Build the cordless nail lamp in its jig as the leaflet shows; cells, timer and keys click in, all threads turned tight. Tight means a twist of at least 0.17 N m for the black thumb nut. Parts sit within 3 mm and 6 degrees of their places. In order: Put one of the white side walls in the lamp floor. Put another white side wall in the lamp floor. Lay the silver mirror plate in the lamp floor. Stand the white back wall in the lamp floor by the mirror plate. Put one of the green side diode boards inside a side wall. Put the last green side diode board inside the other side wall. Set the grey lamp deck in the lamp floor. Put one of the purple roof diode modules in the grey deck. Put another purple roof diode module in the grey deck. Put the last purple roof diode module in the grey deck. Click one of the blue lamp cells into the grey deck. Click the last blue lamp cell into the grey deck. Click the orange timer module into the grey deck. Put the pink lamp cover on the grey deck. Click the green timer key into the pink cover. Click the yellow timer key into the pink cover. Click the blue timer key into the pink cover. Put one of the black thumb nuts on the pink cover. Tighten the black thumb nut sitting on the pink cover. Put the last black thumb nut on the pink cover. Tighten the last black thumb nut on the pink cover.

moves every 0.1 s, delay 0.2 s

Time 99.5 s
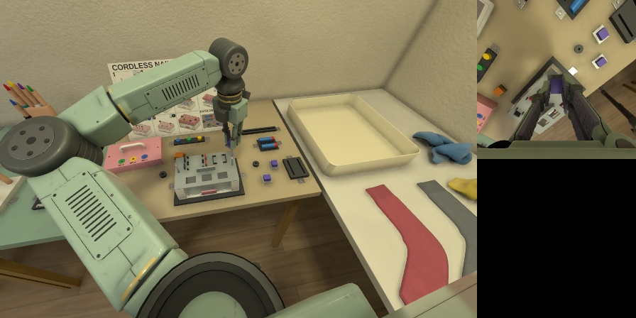C548 R491597356501600501573500431019e421553296

R450509459499532500500e474506439
R456518465499528500500e479514447
R468525474499521500500e484525462
R482526486499513501500e491521480
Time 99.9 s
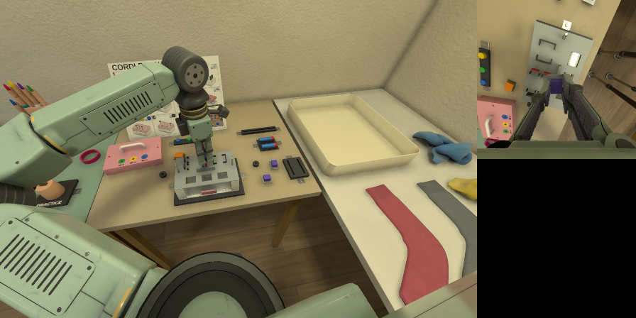C548 R470599340501600501533501406019e409555271

R493522493499507501500
R499512498500503500500
hold
hold
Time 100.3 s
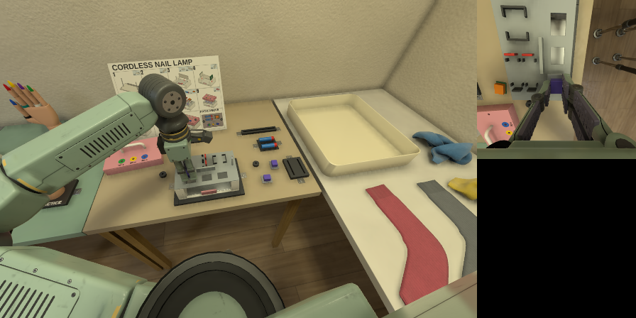C548 R464608335500600500517500401019e407561266

hold
hold
R499501501
R499503501500501501500
R499505500
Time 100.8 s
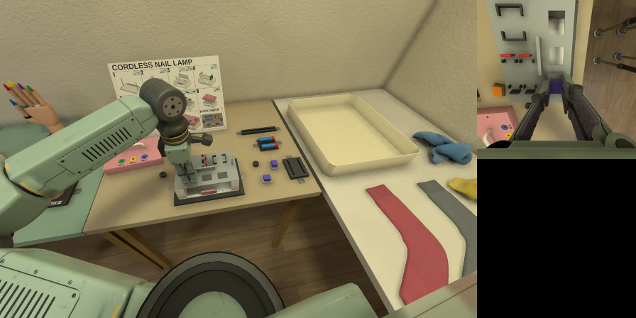C548 R463609335501600500517500401019e406562265

R500506500
R500505500
R500505500
hold
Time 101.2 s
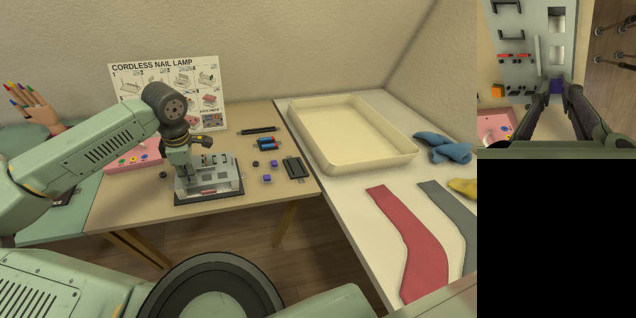C548 R463611335500600500516500401019e406563266

hold
R500501500500500500510
R500500500500500500509
hold
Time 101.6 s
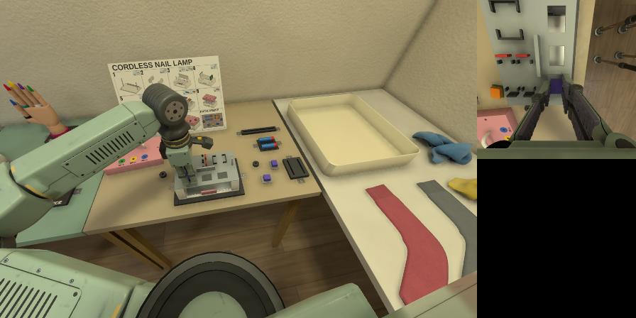C548 R463612335500600500516500401020e406563266

hold
hold
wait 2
R500491500
R503482500500503500512
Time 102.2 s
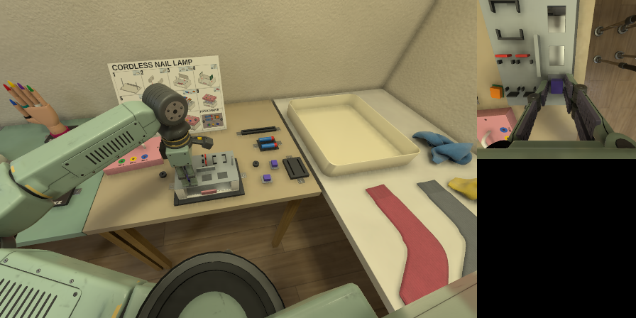C548 R463612335500600500516500401028e406563266

R514476503500510500500e505483511
R528475506500517500500e510472520
R543480509500526500500e515474534
R553486510500533500500e518485545
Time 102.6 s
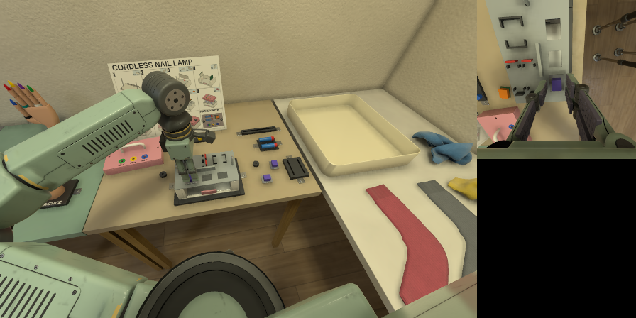C548 R469603336500600500503500400040e409556270

R558492511500537500500e521495552
R556495510500537500500
R553498510500537499500
R552500510500537499500
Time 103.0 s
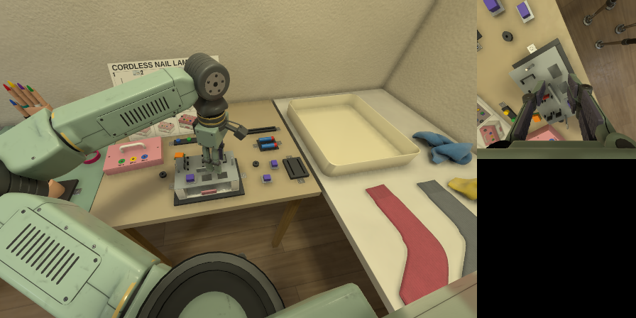C548 R491599339499600500455500411040e418552289

R552506510500537499500
R552512510500537500500
R549524509500537500500
R543533508500535499500
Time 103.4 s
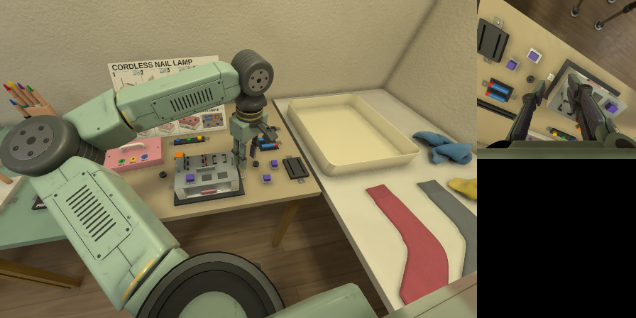C548 R513601343500600500416499446040e431554309

R529539505500528499500
R516538503500521499500
R506531501501514499500
R501521501501507499500
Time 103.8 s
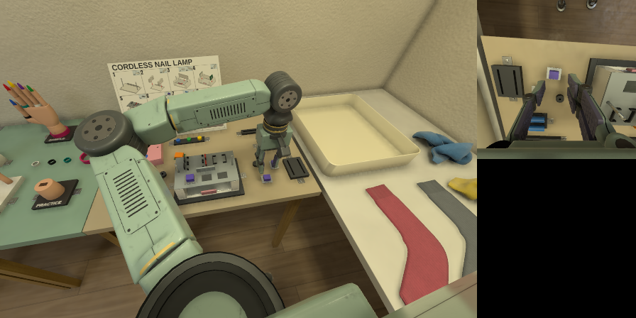C548 R526615345500600499401499485040e440563319

R499510500
R499503500500501500500
R500500500
R500500500
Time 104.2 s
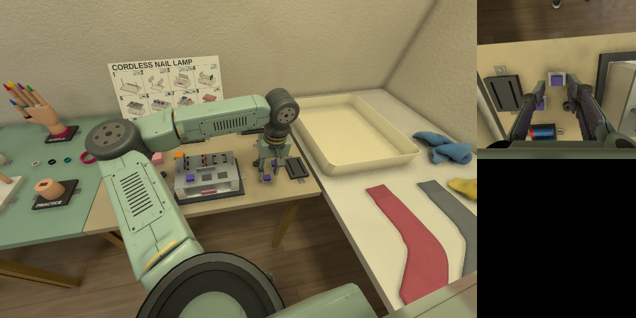C548 R526621346500600500400500492040e440566319

hold
hold
R500508500500499500500
R500516500
R500518500
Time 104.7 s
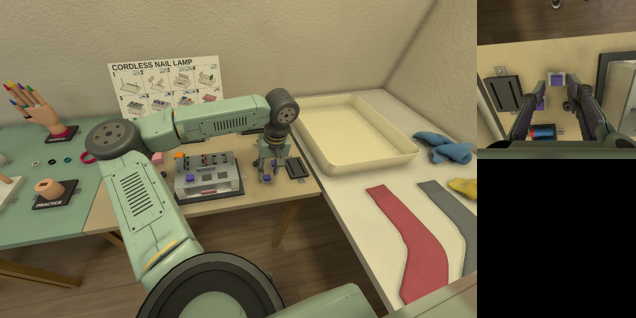C548 R526622346500600500400500491040e440567320

R500513500
R500507500
hold
hold
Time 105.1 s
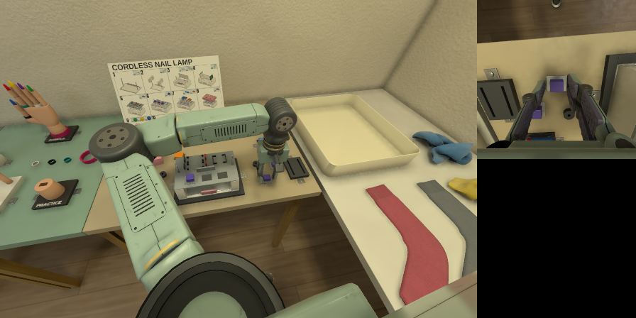C548 R526628346500600500400500491040e440569320

R500500500500500500460
hold
hold
hold
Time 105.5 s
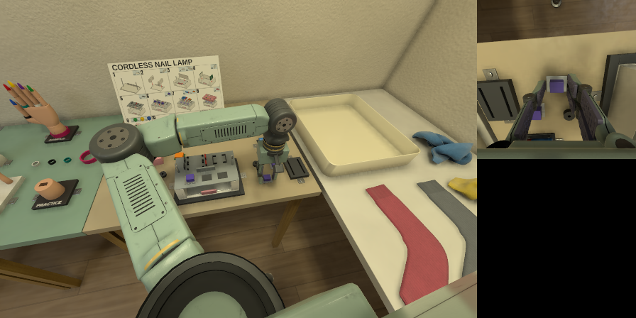C548 R526628346500600500400500491033e440569320

hold
hold
hold
hold
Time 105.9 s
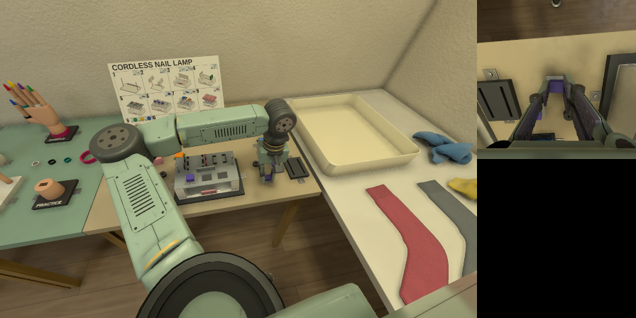C548 R526628346500600500400500491023e440569320

hold
hold
R499487500500499500500
R497473500
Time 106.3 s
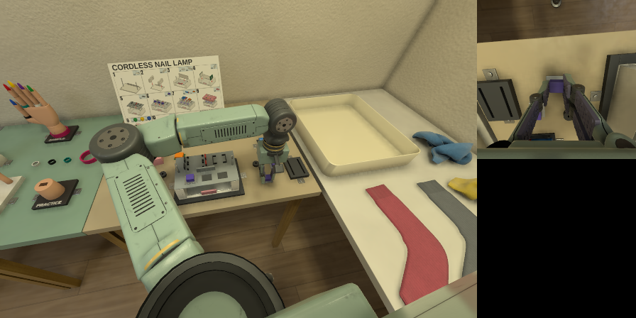C548 R526628346500600500400500491023e440569320

R491457499
R483448497500499500500
R469448493500498500500
R455457490e470471463
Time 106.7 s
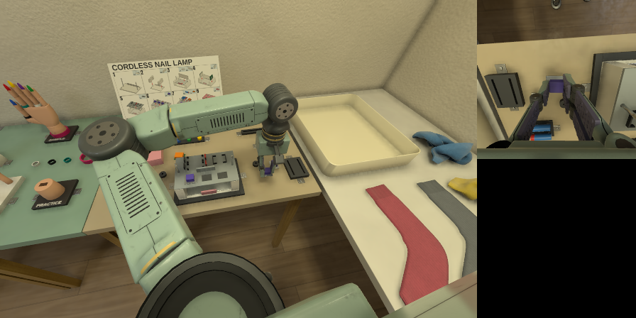C548 R523612345500600500401500490023e437562317

R442472489500498501500e461478451
R435486488499497501500e459489445
R434499487499497500500e463493440
R434505487e466498438
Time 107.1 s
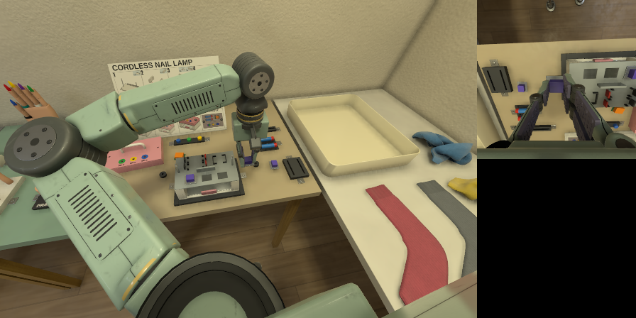C548 R502599341500600501401500487023e423554299

R445513488500499501500
R456519491500499501500
R475521495499499501500
R489518498
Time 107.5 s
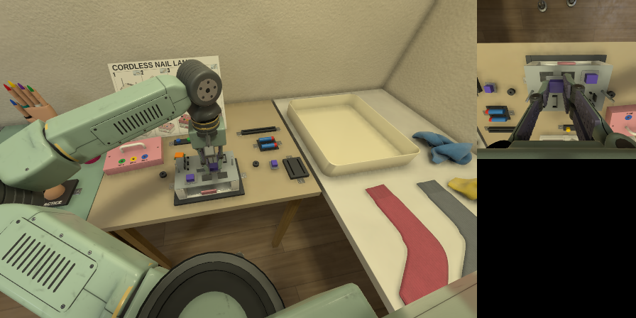C548 R479604337500600501401500484023e411557278

R498510500
R500504500
hold
hold
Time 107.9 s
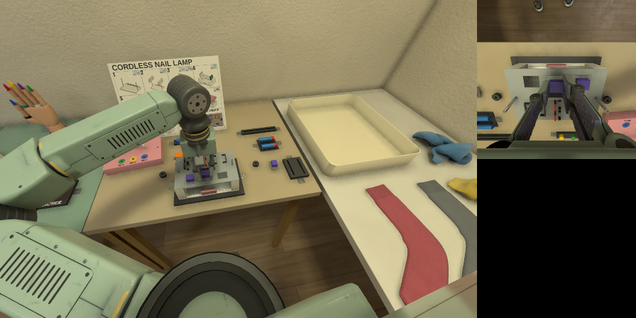C548 R476609336500600500401500484023e410559276

hold
R500501501499500500500
R500503501497500499500
R500505501
R500506501
R500506500
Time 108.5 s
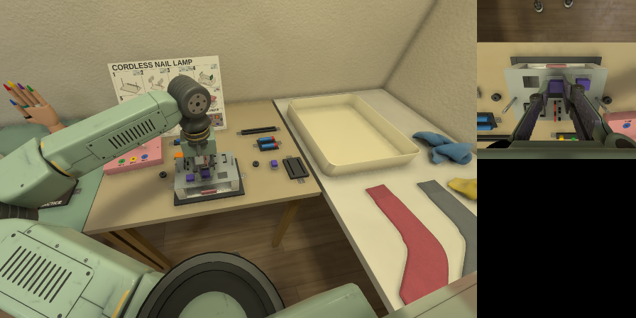C548 R476609337501600497401500484023e410560277

R500505500
R500503500
hold
hold
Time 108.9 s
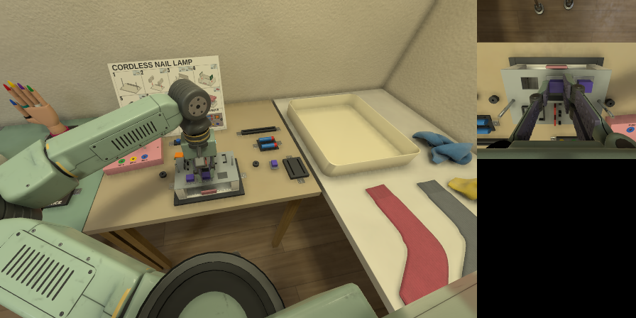C548 R476611337501600497401500484023e410561277

R500501500500500500510
R500500500500500500509
hold
hold
hold
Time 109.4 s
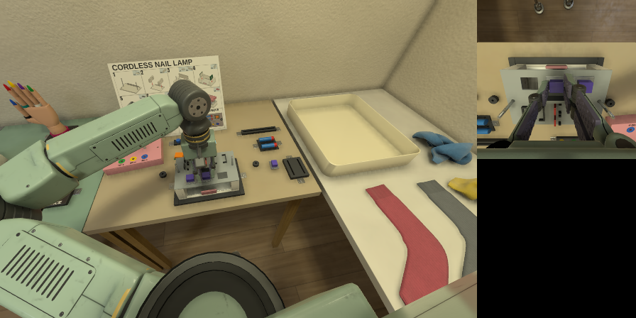C548 R476611337500600497401500484032e410561277

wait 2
R501489500500498500508
R504478501500496500500
R516469507500488500500
R531468514500480500500
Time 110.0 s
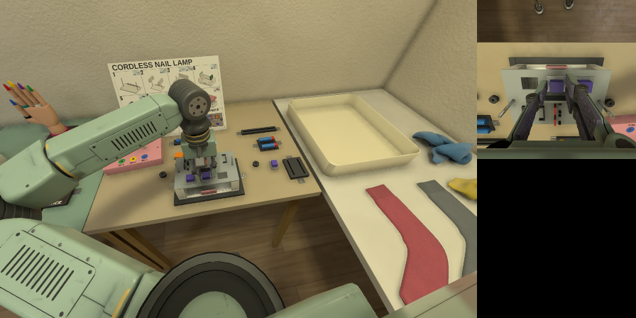C548 R476609337501600497402500482034e410558277

R547474521500471500500
R556485525501466500500
R561494527501462500500
R563499528501460500500e542487551
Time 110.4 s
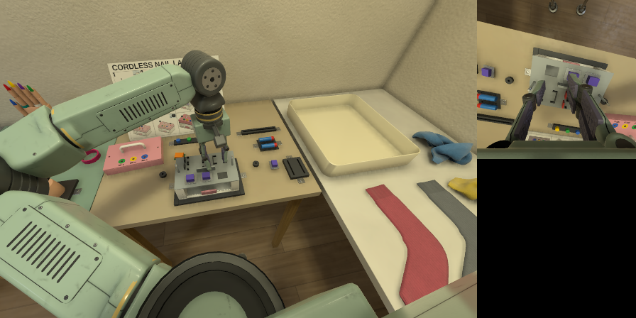C548 R490597343501600498412500453040e420546291

R563505528501458501500e544499552
R560513527501459500500e545509550
R556524525501460500500e544508542
R551535522501463500500e541509535
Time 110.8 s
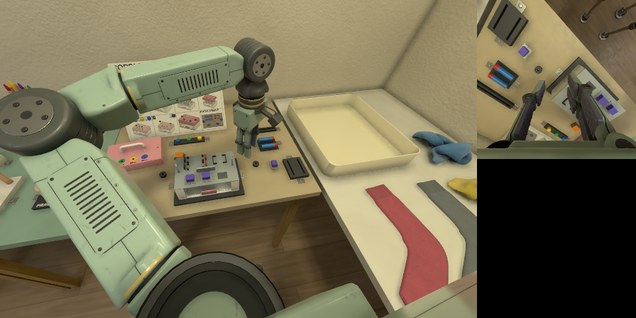C548 R515597354500600499451499413040e439543312

R535543516501470500500
R522545510501476500500
R508537505501485500500
R502526501501492500500
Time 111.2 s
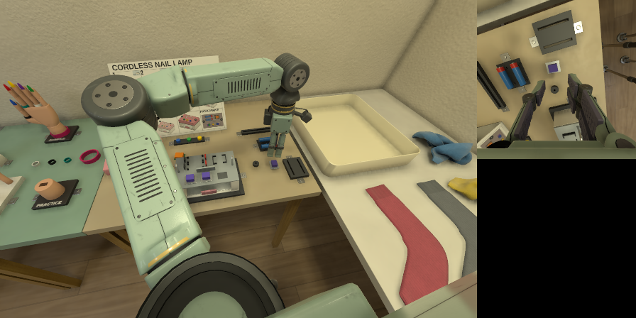C548 R534612361500600499497499400040e453548323

R500513500501496499500
R500505500
R499501500500500500500
hold
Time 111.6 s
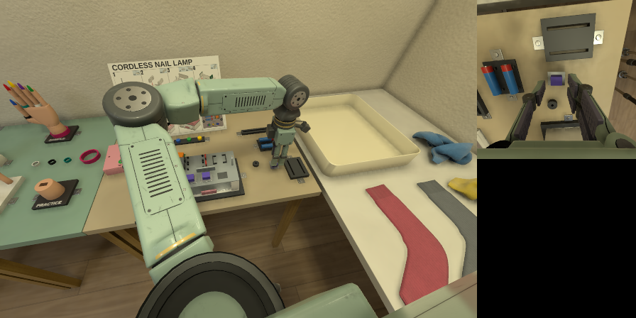C548 R535621362500600500509500400040e453550324

R500500500
hold
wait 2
R500508500
R499516500500501499500
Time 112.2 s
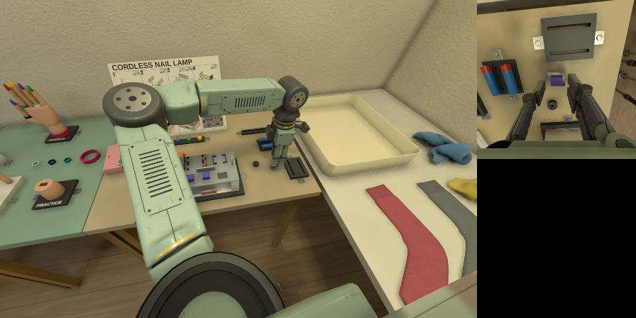C548 R535621362500600500508500400040e453550324

R499518500
R499514500
R501507500
hold
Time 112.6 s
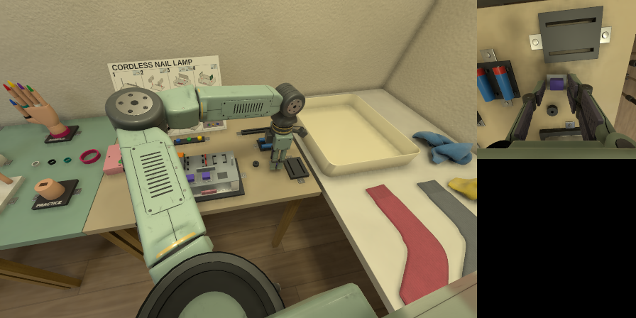C548 R535627362501600500507500400040e453553325

R500500500
R499500500500500500460
hold
hold
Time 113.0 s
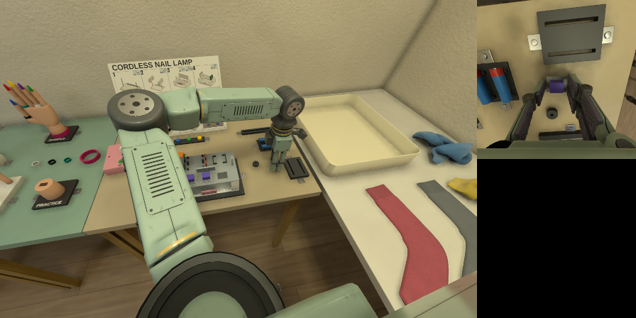C548 R535628362501600500507500400039e453554325

hold
hold
hold
hold
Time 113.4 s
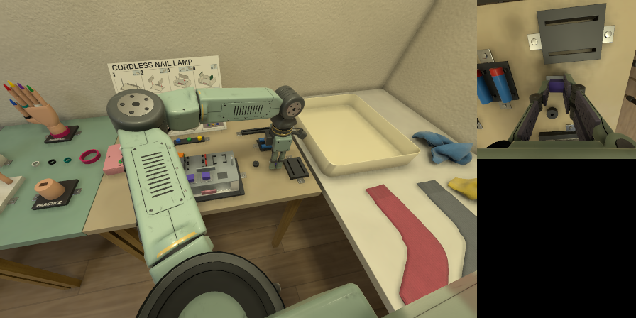C548 R535628362501600500507500400023e453554325

hold
hold
hold
R500488500500496500500
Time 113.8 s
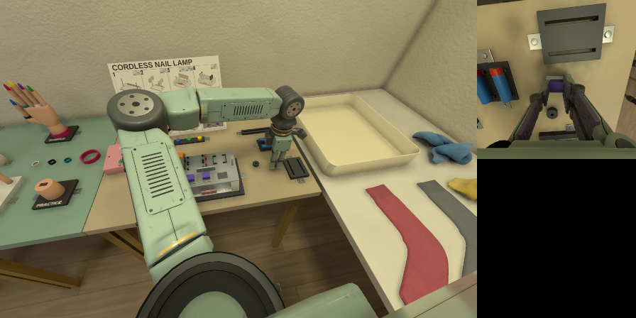C548 R535628362501600500507500400023e453554325

R499475499500490500500
R493458497500480500500
R487449493499471500500e489482487
R477448488499464500500e480484481
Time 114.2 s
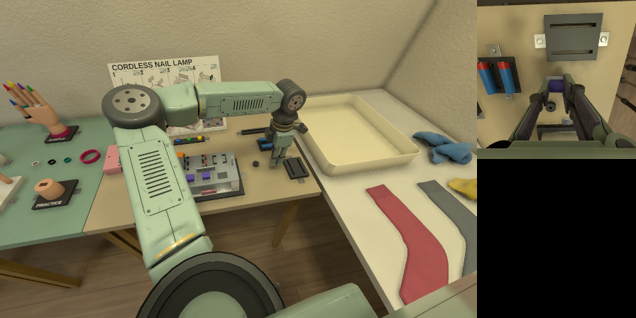C548 R534619361501600500521500402023e452549323

R468457483499461501500e473493479
R461469480499460501500e467493472
R456479478499459500500e465493467
R453488476499459500500e463502465
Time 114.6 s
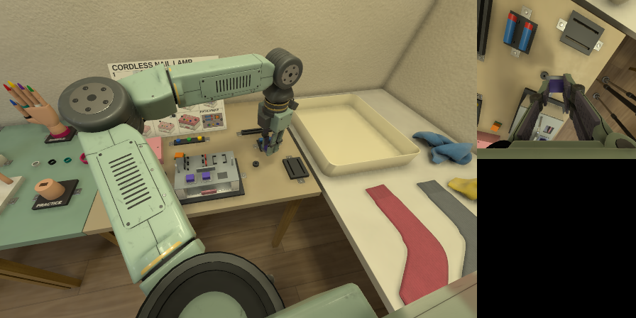C548 R522600355500600500568500427023e441544314

R451494475499459500500e462505461
R449503474499460501500
R449509474499462501500
R458518477499468500500
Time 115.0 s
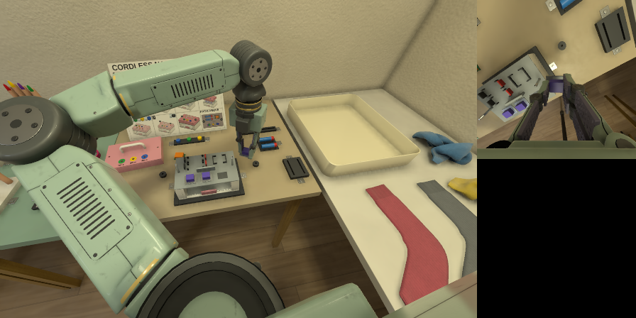C548 R502597346500600500597500476023e425544297

R468525483499474500500
R483525491500484500500
R493520497500491501500
R499511499
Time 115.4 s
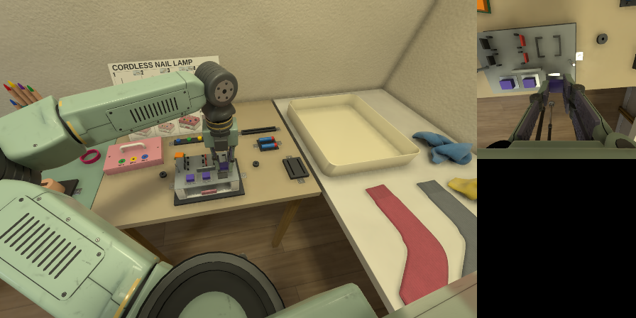C548 R488606339501600500599499513023e417545283

R500504500500499500500
hold
hold
hold
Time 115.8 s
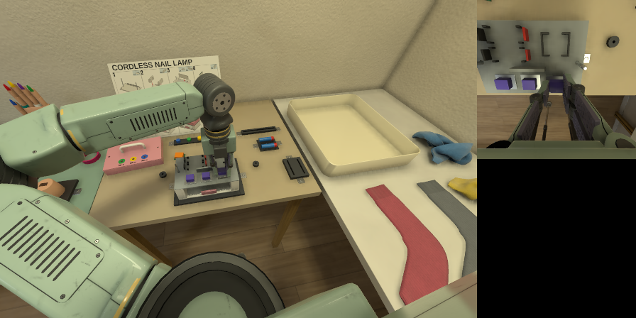C548 R488609339500600500599500516023e416545283

R500501500
R500503499
R500505499
R500506500
R500506500
